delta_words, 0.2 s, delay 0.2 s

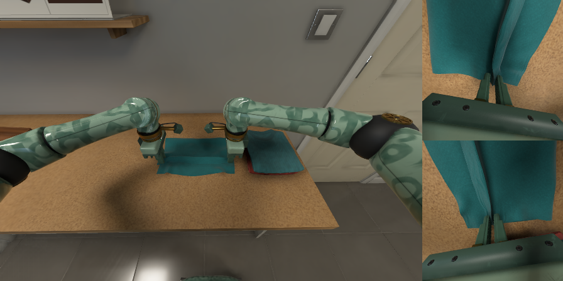R 73 430 325, -2 100 0, 0 0 100, 8. L -187 429 323, 0 100 1, 1 1 -100, 13. Base. Head 0 46. Camera 1265, 0 72 70, 100 0 0

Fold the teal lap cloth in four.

R near 6 open 9 L down 1 near 6 tipaway 0 open 3 B500500500
